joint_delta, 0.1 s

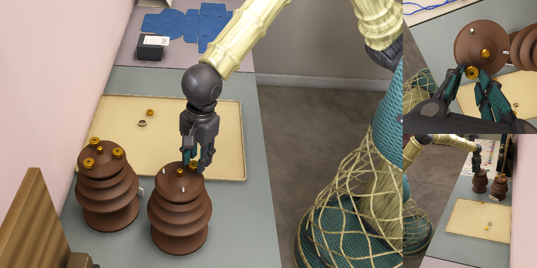R joints 139 4 16 83 -16 -58 -8, 851 -132 1065, 0 0 -100, 43 -91 0, 33. Torso joints 602. Base. Camera 1189 420 1765, -39 -62 -69, -87 49 5

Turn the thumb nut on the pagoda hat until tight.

R479550561491415476254500 B500500500
